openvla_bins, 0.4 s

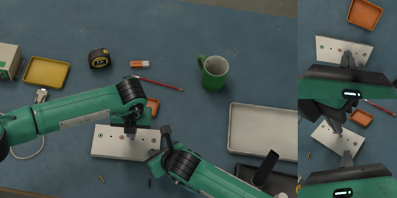R 11 158 1441, -40 -7 91, 81 -49 32, 0. L -52 99 1454, -3 52 86, 100 7 -1, 4. Camera 2147, 3 -52 -86

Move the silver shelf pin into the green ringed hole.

128 128 128 128 128 128 0 83 119 122 128 128 128 0
